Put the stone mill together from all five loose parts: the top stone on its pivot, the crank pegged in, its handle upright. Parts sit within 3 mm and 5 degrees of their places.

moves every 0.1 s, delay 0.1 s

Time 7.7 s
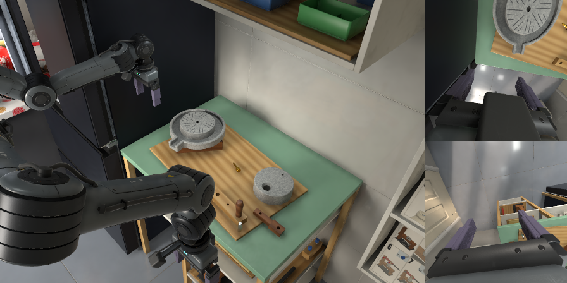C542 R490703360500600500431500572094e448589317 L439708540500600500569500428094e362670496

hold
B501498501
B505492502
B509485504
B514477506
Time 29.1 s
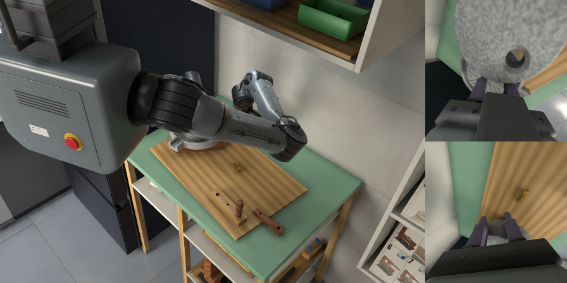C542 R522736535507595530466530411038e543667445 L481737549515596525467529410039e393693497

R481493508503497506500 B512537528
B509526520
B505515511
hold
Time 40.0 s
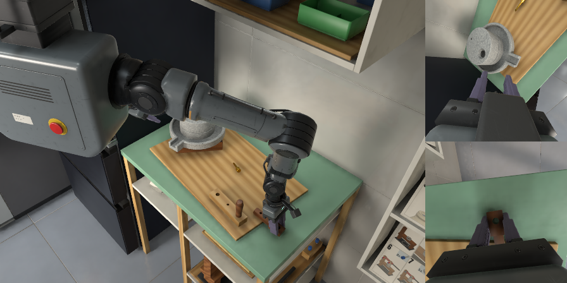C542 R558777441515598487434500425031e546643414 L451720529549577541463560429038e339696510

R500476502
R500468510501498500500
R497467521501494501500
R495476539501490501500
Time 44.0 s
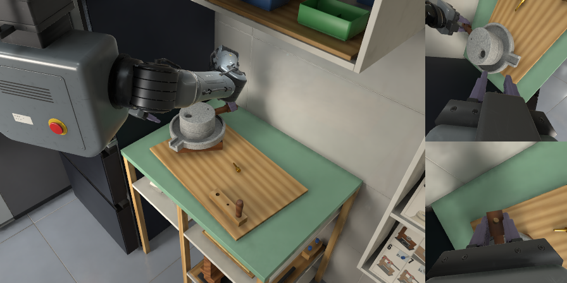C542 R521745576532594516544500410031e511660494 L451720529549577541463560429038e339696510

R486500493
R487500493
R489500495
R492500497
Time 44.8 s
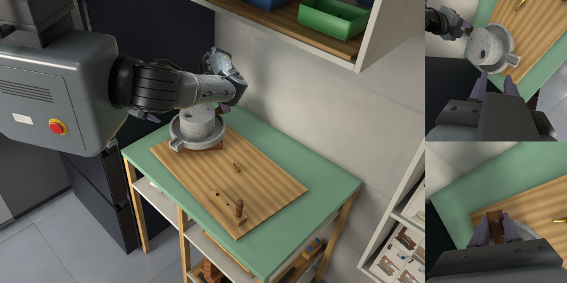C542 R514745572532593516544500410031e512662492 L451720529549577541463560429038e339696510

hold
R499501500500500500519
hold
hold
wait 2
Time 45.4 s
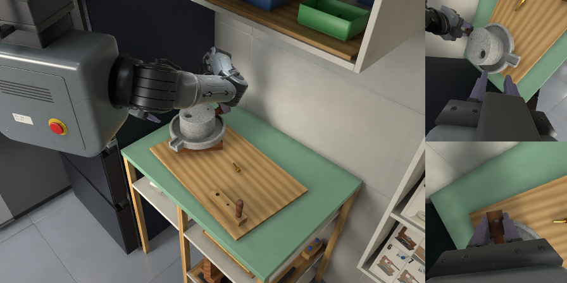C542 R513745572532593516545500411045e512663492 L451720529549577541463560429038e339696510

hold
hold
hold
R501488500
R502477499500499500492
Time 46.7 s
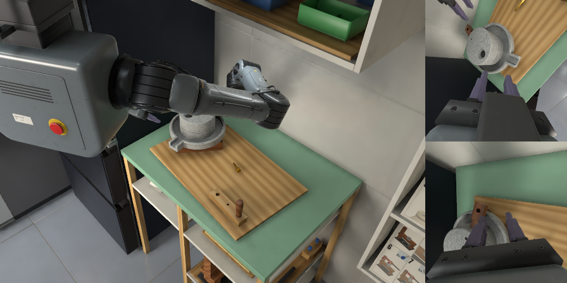C542 R523738555494588547586529458042e542655449 L451720529549577541463560429038e339696510

R509515454515471496500
R508517452515473493500
R505521450513475490500
R503523449512478488500
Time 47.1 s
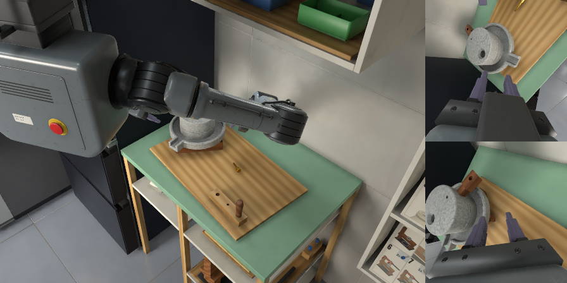C542 R526743538478579558596527499042e546650433 L451720529549577541463560429038e339696510

R501523451510481487500
R500525454508483487500
R499527468506488490500
R500529481504494494500
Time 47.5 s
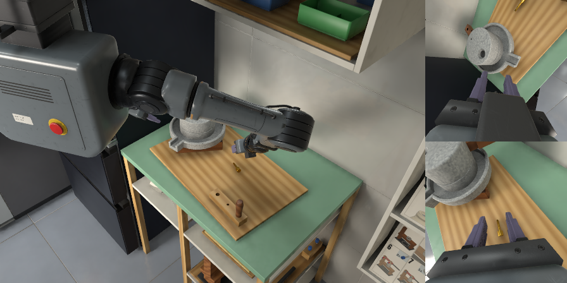C542 R527754516475575562595506531042e547646422 L451720529549577541463560429038e339696510

R500526492
R500520498
R500511500500500500500
hold
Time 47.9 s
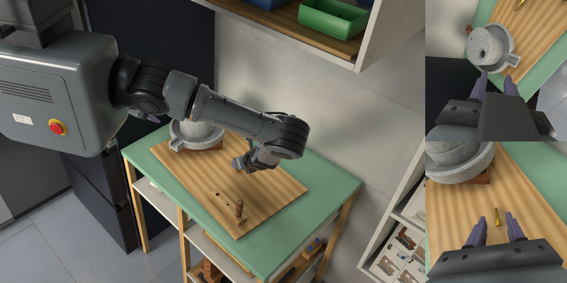C542 R526765511475573563593500537042e545653422 L451720529549577541463560429038e339696510

hold
hold
hold
R500509500499500500500
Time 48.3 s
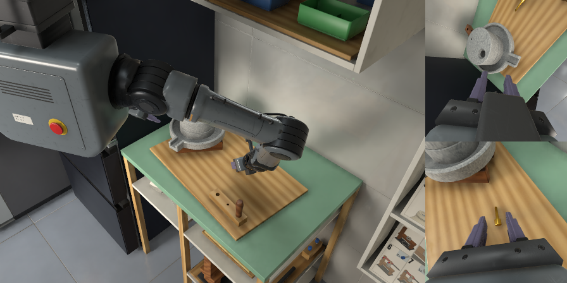C542 R526766511475574563593500537042e545653422 L451720529549577541463560429038e339696510

R500519500
R499520500
R500516500500500500460
R501509500500500500460
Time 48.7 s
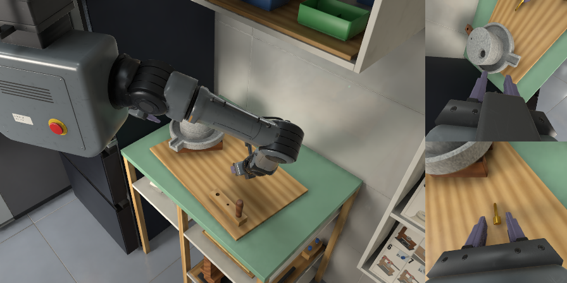C542 R527774511475574562593500537042e542658425 L451720529549577541463560429038e339696510

R500503500500500500460
hold
R500500500500500499468
hold
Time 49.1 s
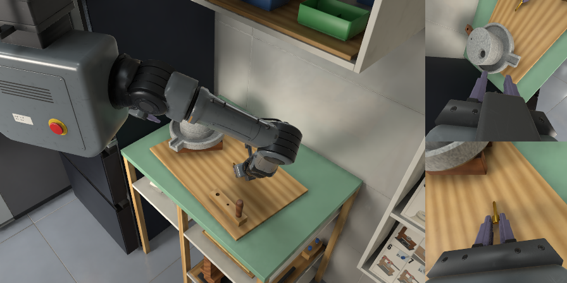C542 R527774511475574563593500537016e542659425 L451720529549577541463560429038e339696510

hold
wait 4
R500488500
R500475501499501501500
R502464506498504504500
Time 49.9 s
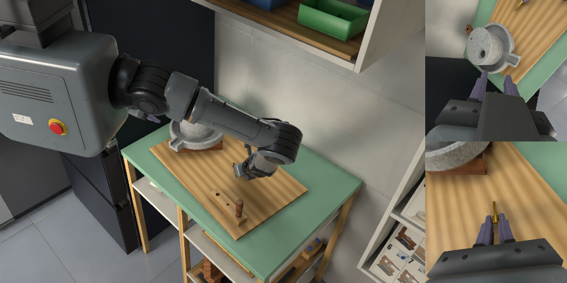C542 R526773511476574563593500537016e543658424 L450720529549577541463560429038e339696510

R501459512496508509500
R501462520493515515500
R502468528490521520500
R500471531488523523500
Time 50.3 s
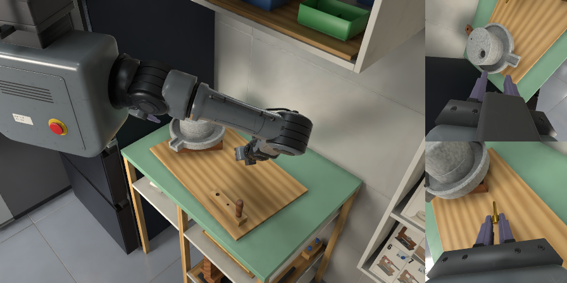C542 R527755517474575561597519518016e547647423 L451720529549577541463560429038e339696510

R500471531488524523500
R500473530488524522500
R498474529487523522500
R496474529486523522500
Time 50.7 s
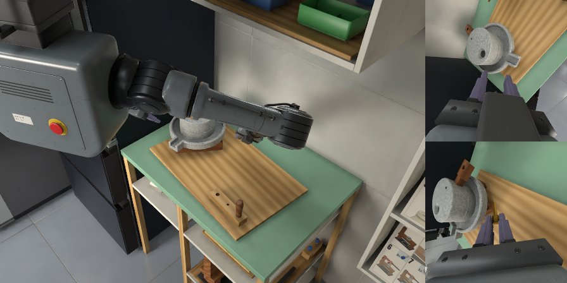C542 R527743529470576557586547483016e547647427 L451720529549577541463560429038e339696510

R495474529486523521500
R494475528485523521500
R492477527484523521500e497504526
R490478526483523520500
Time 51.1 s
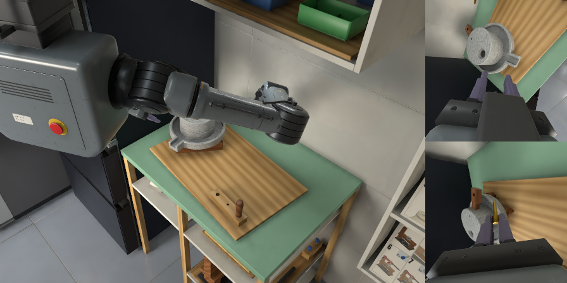C542 R525732542464577552554563445016e546650436 L451720529549577541463560429038e339696510

R487478525483523520500
R483480523482522519500
R481482522481522519500
R477484521480522519500
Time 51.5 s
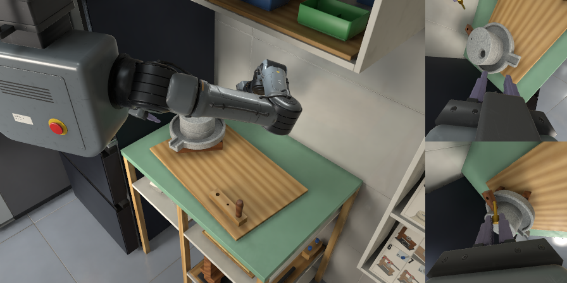C542 R518722554456578545505552415016e542653452 L451720529549577541463560429038e339696510

R472487519479520518500
R465491515478519517500
R461495512478517516500e485502532
R467505507482512513500e488500525
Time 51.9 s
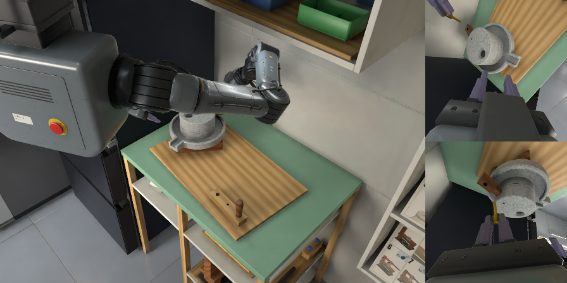C542 R504716562447578534467518407016e536655467 L451720529549577541463560429038e339696510

R478513504489508508500e491503516
R490517501495504504500
R497516500
R500509500500500500500
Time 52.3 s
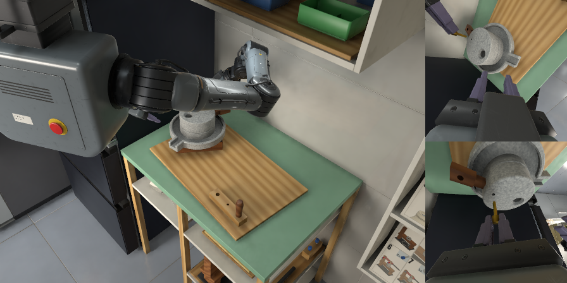C542 R496721564442576528457500410016e533656472 L451720529549577541463560429038e339696510

hold
hold
R500500500
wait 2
R500503500500500499500
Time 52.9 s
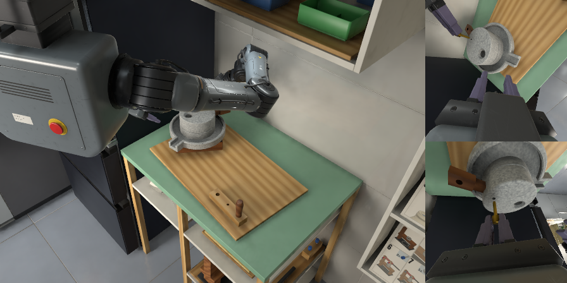C542 R496723564442576528457500410016e533657472 L451720529549577541463560429038e339696510

R499507500500500498500
R499509500
R500509500
R501511500
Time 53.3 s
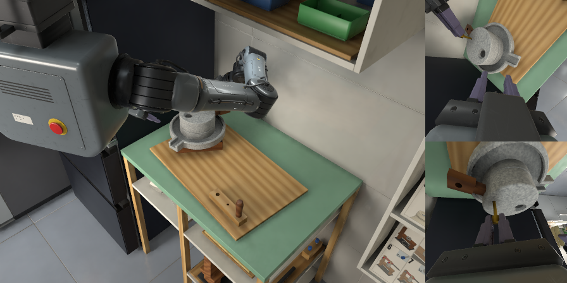C542 R496727564443577528457501410016e532658472 L451720529549577541463560429038e339696510

R500514500
R500515500
R500514500
R500511500
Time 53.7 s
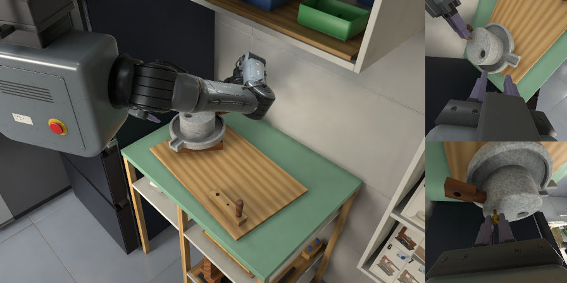C542 R496733564443577528457501410016e530661473 L451720529549577541463560429038e339696510

R500508500
R500504500
R500501500
hold
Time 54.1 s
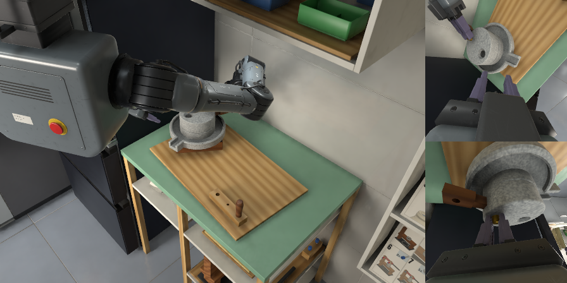C542 R496736564443577528457501410016e529661474 L451720529549577541463560429038e339696510

hold
R500500500500500500520
hold
hold
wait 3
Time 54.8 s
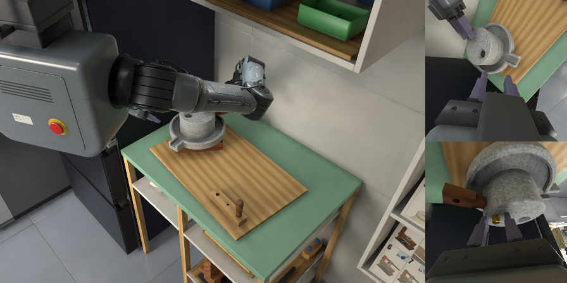C542 R496736564443577528457501410036e529661474 L451720529549577541463560429038e339696510

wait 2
R500489500
R501478497500500500516
R508479482
R513488466500500501500
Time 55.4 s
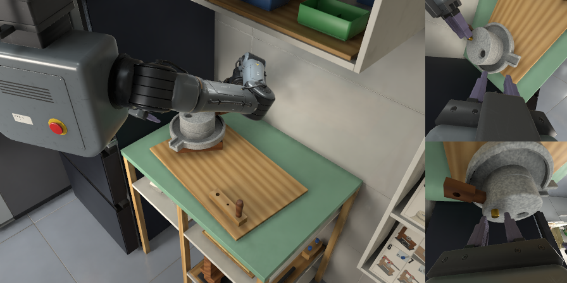C542 R496731563443577528457501410036e531660472 L450720529549577541463560429038e339696510

R517500453500500502500
R518506448
R518509446500500502500
R517509446500500503500
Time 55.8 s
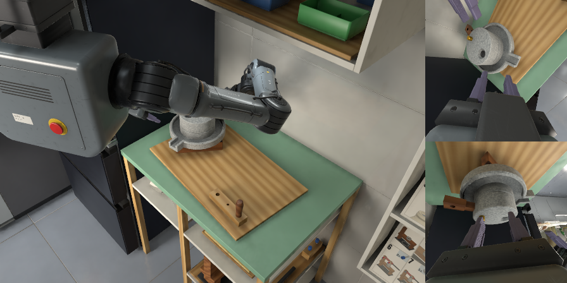C542 R504730541442577528457501410052e542657447 L451720529549577541463560429038e339696510

R516508447501500503500
R515507447
R514507446501501501500
R513506446501501502500
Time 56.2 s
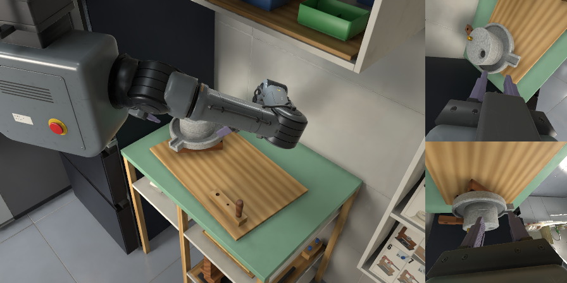C542 R511733517440575529456500410052e547648426 L451720529549577541463560429038e339696510

R512505445500501502500
R511505446500502502500
R510505445501502502500
R509504445501502501500
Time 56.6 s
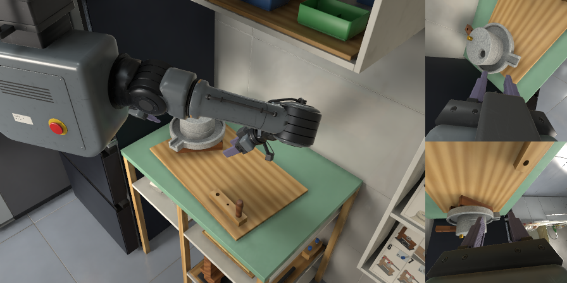C542 R516735496439573531454500411052e548635416 L451720529549577541463560429038e339696510

R508503445501502501500
R507502446501503501500
R506502446501503501500
R505504448501503501500e497484495
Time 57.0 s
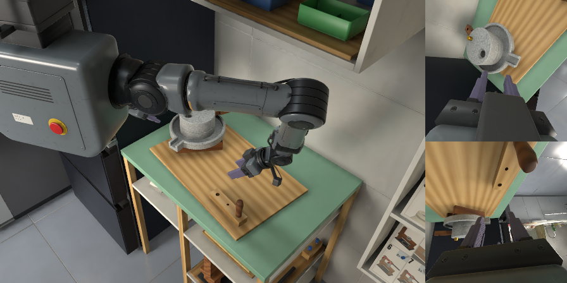C542 R519737472439572534451500413052e548617412 L451720529549577541463560429038e339696510

R504512461501502501500e499502496
R502520475e501515498
R500523489500501500500
R500520497500501500500
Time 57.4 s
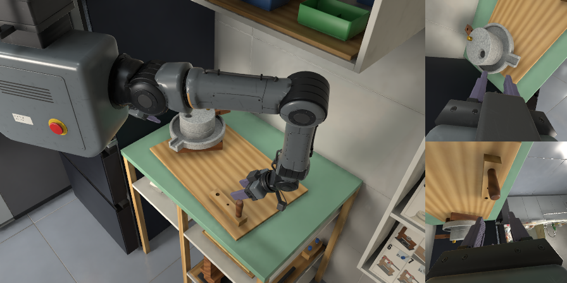C542 R521743453439570537448501414052e548618410 L451720529549577541463560429038e339695511

R500511500
hold
hold
hold
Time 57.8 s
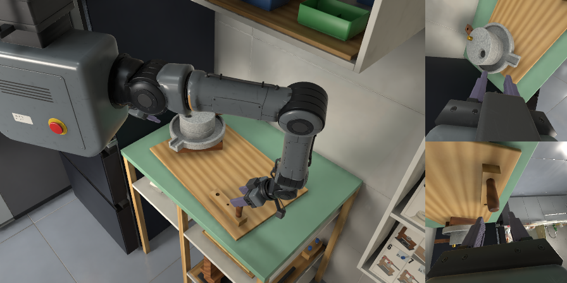C542 R521747453440570537448501415052e548621410 L451720529549577541463560429038e339695511

hold
R500510500
R501520500
R500525501
R500524501499500500500
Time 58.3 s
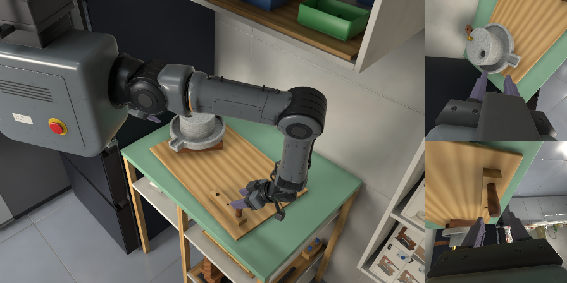C542 R521753453439570537448501415052e547628410 L451720529549577541463560429038e339695511

R500521500
R500516500500500500460
R501509500500500500460
R501503500500500500460
